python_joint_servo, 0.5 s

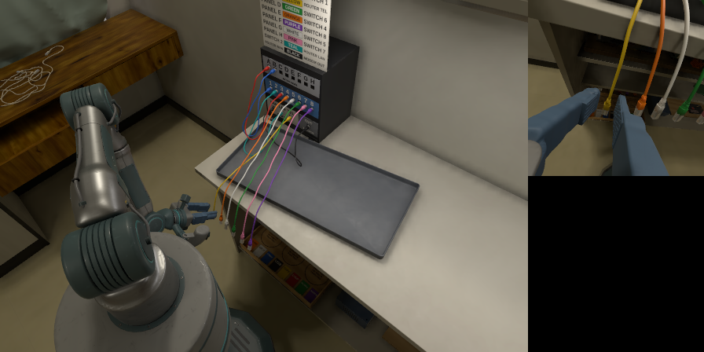R joints -66 79 124 -122 62 27, 343 246 669, 78 -9 -62, -13 -99 -2, 27. Torso joints 221. Base. Camera 61 -424 1681, 40 50 -77, 70 -71 -9
arm.servo_j([-1.155, 1.385, 2.169, -2.121, 1.077, 0.476])
arm.gripper.move(0.027)
torso.move(0.221)
base.move(0.000, 0.000, 0.000)

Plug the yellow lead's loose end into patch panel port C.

arm.servo_j([-1.097, 1.416, 2.110, -2.156, 1.079, 0.437])
